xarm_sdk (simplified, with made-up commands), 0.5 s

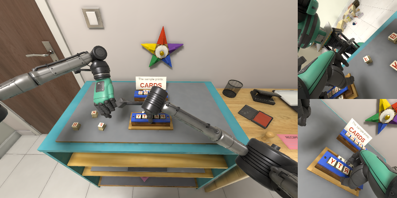R 471 4 60, -1 -2 -100, 100 1 -1, 27, tips 15 17 124, 15 73 125, 6 45 63, -10 42 56, -22 42 51. L 460 172 105, 2 -23 -97, 100 0 2, 20, tips 15 -22 124, 15 -72 126, 6 -43 74, -10 -40 66, -21 -39 60. Base. Head 1 36. Camera 145 2 474, 73 2 -69, 2 -100 0
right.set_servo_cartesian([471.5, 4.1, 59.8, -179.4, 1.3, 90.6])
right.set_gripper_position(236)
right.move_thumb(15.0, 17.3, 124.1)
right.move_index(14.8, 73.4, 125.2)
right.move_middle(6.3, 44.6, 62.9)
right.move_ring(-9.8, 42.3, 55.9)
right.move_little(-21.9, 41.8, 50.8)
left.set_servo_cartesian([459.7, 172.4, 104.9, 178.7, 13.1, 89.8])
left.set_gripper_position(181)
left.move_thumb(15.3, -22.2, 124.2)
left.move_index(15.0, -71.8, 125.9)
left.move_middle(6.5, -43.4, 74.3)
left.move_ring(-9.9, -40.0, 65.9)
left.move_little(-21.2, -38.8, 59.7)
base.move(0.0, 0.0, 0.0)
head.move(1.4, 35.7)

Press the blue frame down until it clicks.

right.set_servo_cartesian([471.7, 4.2, 59.8, -179.3, 1.3, 90.6])
right.set_gripper_position(295)
right.move_thumb(14.8, 13.7, 124.2)
right.move_index(14.8, 79.2, 125.3)
right.move_middle(6.3, 44.6, 68.9)
right.move_ring(-9.8, 40.4, 61.9)
right.move_little(-20.9, 39.8, 55.8)
left.set_servo_cartesian([459.8, 172.3, 104.9, 178.7, 13.1, 89.8])
left.move_thumb(15.3, -22.4, 124.2)
left.move_index(14.8, -71.7, 125.9)
left.move_middle(6.4, -43.3, 73.7)
left.move_ring(-10.0, -40.4, 65.4)
left.move_little(-20.9, -38.7, 59.8)
base.move(0.1, 0.0, 0.0)
head.move(1.3, 35.6)
